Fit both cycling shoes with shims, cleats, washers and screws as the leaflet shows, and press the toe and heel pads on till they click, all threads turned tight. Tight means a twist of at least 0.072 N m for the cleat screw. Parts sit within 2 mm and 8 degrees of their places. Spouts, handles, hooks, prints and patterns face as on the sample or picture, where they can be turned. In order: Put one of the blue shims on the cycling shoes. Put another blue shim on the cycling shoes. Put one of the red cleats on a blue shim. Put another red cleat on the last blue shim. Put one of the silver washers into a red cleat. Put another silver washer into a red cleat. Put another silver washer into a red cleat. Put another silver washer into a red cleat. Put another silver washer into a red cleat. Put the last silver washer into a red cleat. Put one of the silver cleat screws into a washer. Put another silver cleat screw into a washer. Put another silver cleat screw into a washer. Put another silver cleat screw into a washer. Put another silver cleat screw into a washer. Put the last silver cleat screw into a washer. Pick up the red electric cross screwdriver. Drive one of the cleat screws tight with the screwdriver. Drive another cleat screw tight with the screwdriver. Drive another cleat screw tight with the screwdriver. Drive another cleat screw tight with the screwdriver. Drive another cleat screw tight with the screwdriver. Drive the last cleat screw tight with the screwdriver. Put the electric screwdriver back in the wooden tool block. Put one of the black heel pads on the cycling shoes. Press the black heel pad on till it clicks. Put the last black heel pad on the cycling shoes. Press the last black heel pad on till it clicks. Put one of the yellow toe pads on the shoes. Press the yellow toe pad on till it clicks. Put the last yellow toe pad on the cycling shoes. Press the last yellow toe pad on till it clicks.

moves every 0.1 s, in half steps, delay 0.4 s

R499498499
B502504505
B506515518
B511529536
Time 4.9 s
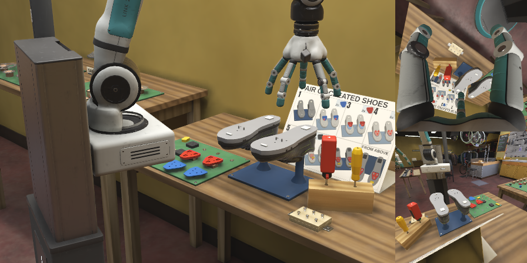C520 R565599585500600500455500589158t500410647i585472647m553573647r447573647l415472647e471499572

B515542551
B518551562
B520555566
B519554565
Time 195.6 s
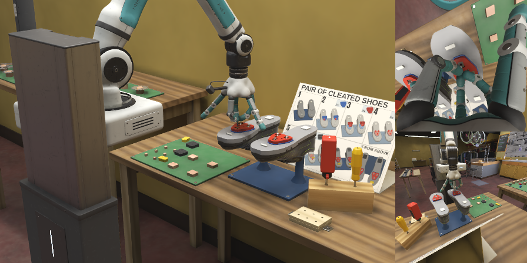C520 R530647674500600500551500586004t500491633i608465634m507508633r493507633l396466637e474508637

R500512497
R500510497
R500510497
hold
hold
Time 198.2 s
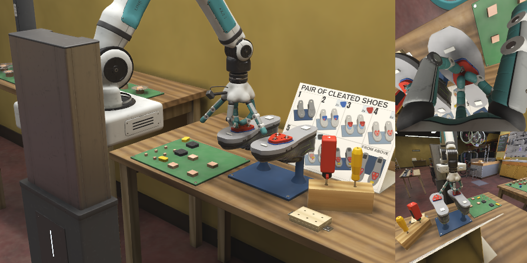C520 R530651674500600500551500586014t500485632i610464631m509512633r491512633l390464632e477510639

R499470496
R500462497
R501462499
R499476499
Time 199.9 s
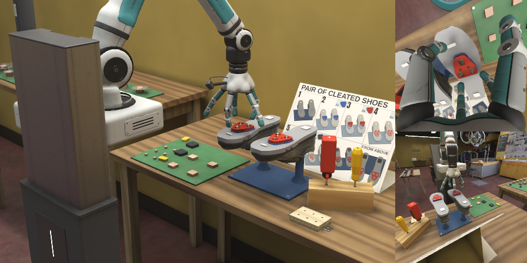C520 R530644674500600500551500586132t500424650i591471644m543559651r457559651l409471644e472507636

R504490496t500503500i499501500m500500499r500500499l501500500
R511482491t500510500i495502500m498497499r503497499l505501500
R527476482500506497500t500513500i493503500m496494500r505494500l508502500
R542476472500514497500t500511500i491503500m494492500r506492500l509503500
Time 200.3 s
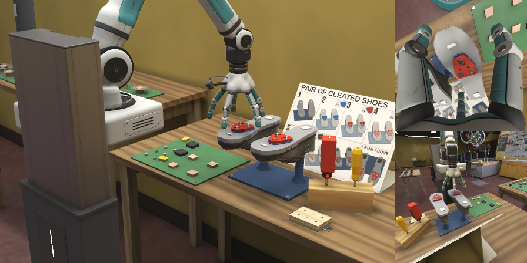C520 R530644674500600500551500586158t500410646i586472647m553572647r447572647l414472647e472507636

R549482467500522500500t500507500i490503500m494492500r506492500l510503500
R551488469500526500500t500505500i490503500m494492500r506492500l510504500
R547492470500528500500t500504500i490503500m494492500r506492500l510504500
R545492469500530500500t500504500i490503500m493491500r506491500l510504500
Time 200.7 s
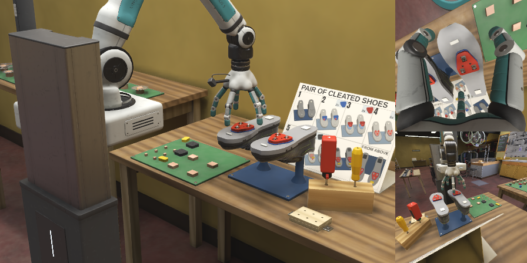C520 R534640671501600500553500585148t500421647i580474647m550568647r451568647l421474647e472506633

R545494469500530500500t500505500i489503500m493491500r507491500l511503500
R547496470500530500500t500506500i489503500m493491500r507491500l511503500
R547496470500530500500t500507500i489504500m493491500r507491500l511503500
R548496469499530499500t500508500i489504500m493491500r507490500l511504500
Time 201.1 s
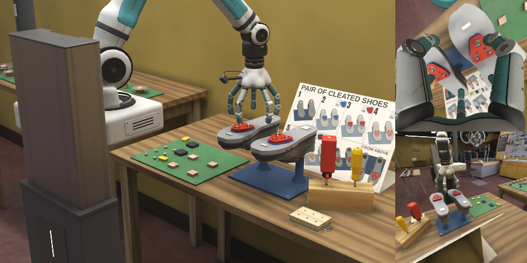C520 R544638666500600500567500575129t500428647i569478647m543559647r458559647l431478647e475507632

R547498470499528499500t500508500i489504500m493491500r507490500l511504500
R547498470501528499500t500509500i489504500m493490500r507490500l511504500
R547498470501530499500t500509500i489504500m493490500r507490500l511504500
R547498470500530500500t500509500i495502500m496495500r503495500l505502500
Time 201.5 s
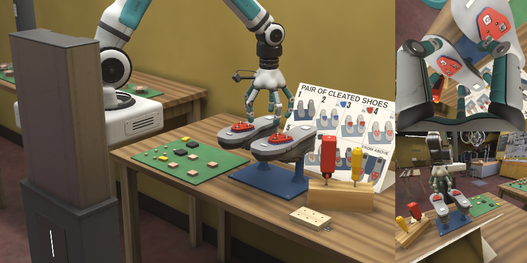C520 R555637659500600500583500555104t500436647i555482647m534547647r467547647l446482647e482510630

R547500470500528500500t500510500i495502500m497496500r503495500l505502500
R547498470499528499500t500511500i496501500m498497500l504501500
R544498470499530499500t500504500i498500500m499498500r501498500l502500500
R544500470500530500500t500512497i481506494m489484494r511485494l519506494
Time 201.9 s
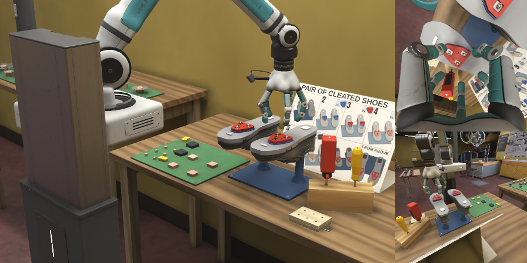C520 R565637653500600500593500536078t500447647i542487647m526536647r475535647l458487647e488514628

R547500470500530500500t500502500i499500500m499499500r501499500l501500500
R547500470500528500500t500503499i498501499m499498499r501498499l502501499
R547500470499528499500t500499501i508498502m505507502r495507502l492497502
R547502470500528497500m503504501
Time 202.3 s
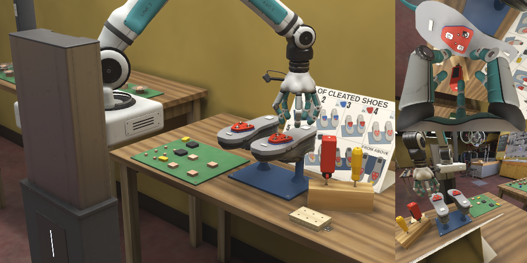C520 R574637647500600500598500518066t500457647i538488647m524533647r476532647l462488647e492517627

R548504469501524499500i503499501
R548506469500516500500
R538506476499508499500
R523504486
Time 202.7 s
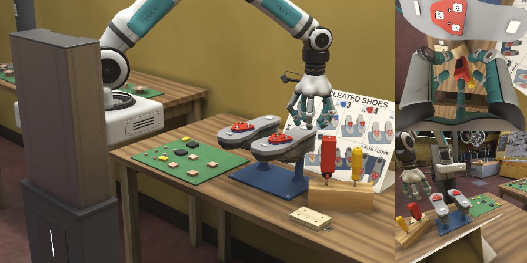C520 R586637640500600499600500494059t500461646i535489646m521530646r478529646l465489646e500524625

R510502493
R501504496
R500502497
hold
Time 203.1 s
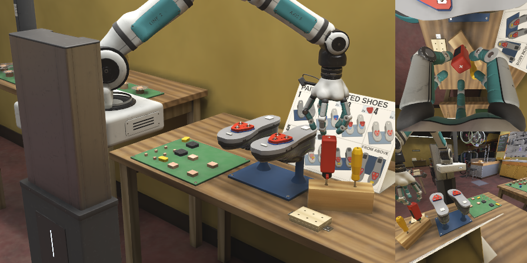C520 R595639635500600500599500483062t500461646i537488647m523531646r477531646l463488646e506529623

hold
hold
hold
hold
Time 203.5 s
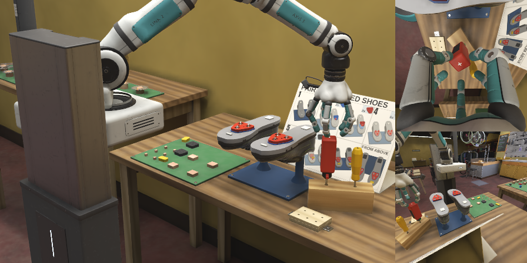C520 R597640634500600499599500483062t500461646i537488647m523531646r477531646l463488646e507530623

R496496501
hold
hold
R497498500
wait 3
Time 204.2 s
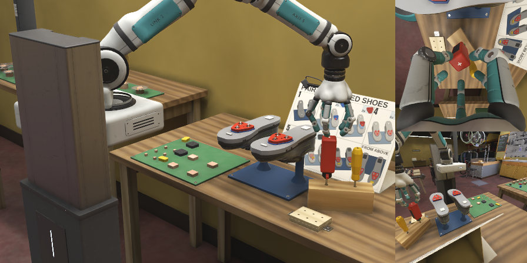C520 R596640634500600499599500483062t500461646i537488647m523531646r477531646l463488646e506530623

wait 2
R497510497
R494528494501500501500
R496552496
R496568499
R497572500
R497562500
R497544500
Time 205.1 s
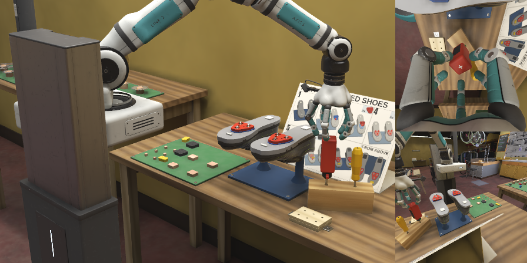C520 R596644634500600500599500483062t500461646i537488647m523531646r477531646l463488646e507531623

R497526500
R497510500
hold
hold
